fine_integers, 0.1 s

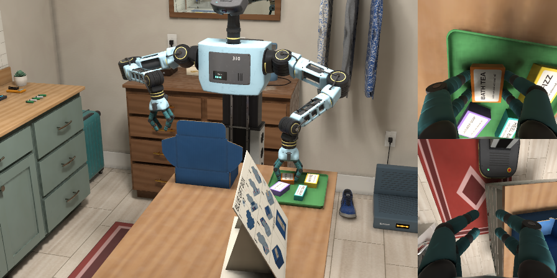R 338 -241 1019, -1 14 -99, -1 99 14, 26, tips 18 -21 131, 19 21 131, -19 21 131, -19 -22 131. L 397 341 884, 0 0 -100, -21 98 0, 48, tips 19 32 131, 19 -32 131, -19 -33 131, -19 31 131. Base. Camera 2436 726 1842, -88 -31 -36, -33 94 -1
33754,-24103,101942,96,-31277,-2170,2627,1805,-2113,13078,1857,2135,13062,-1857,2148,13119,-1857,-2186,13116,39697,34094,88367,-3349,31235,58,4825,1883,3215,13073,1857,-3229,13089,-1857,-3300,13102,-1857,3149,13101,0,0,0

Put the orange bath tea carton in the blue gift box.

33758,-24103,101938,97,-31283,-2164,2683,1801,-2135,13083,1857,2172,13071,-1857,2192,13085,-1857,-2190,13158,39686,34127,88935,-3349,31237,58,3325,1882,1658,12740,1857,-685,12424,-1857,-765,12444,-1857,695,12410,-5,3,0
